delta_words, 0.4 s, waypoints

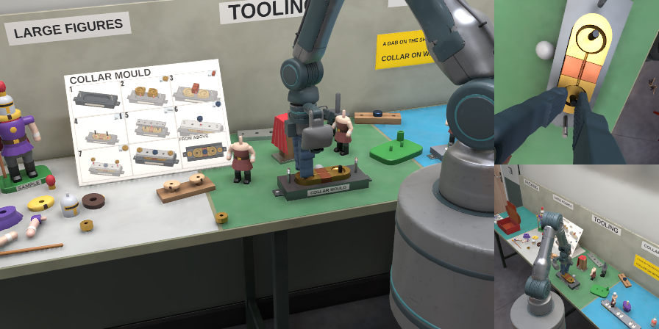R 115 638 1213, 3 100 -9, 23 -9 -97, 15. Base. Camera 691, -2 45 89, 100 5 0

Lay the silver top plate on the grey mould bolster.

R left 3 up 37 away 2 tipaway 0
